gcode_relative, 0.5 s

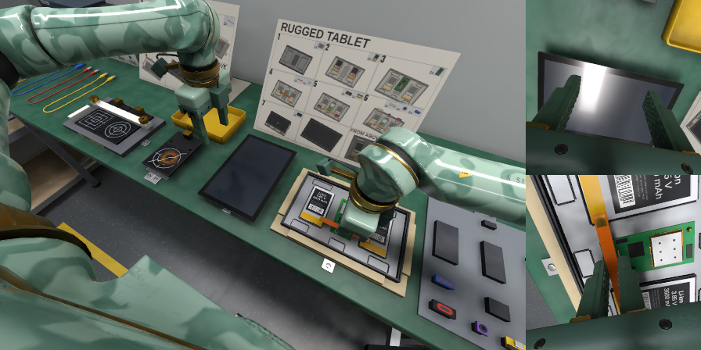R 416 -26 843, -1 0 -100, 100 0 -1, 11. L 455 321 934, 0 0 -100, 100 1 0, 66. Base. Camera 175 36 1264, 53 29 -80, 49 -87 0

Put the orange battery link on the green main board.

T1 G91 G1 X0.7 Y0.5 Z-11.3 A0.0 B0.0 C0.0 S0.0
